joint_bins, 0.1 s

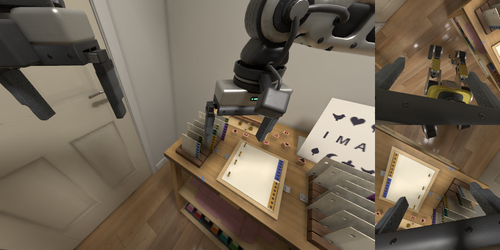R joints 112 40 -86 122 -65 97 -96, 321 -116 228, 0 0 -100, 0 100 0, 110. L joints 132 47 -90 117 130 -103 75, 301 163 317, 0 0 -100, 0 -100 0, 110. Torso joints 408. Base. Head -2 40. Camera 125 -2 430, 76 -3 -65, -3 -100 0

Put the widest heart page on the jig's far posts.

128 129 128 128 128 128 127 255 128 127 128 127 128 128 128 255 128 128 128 126 128 128
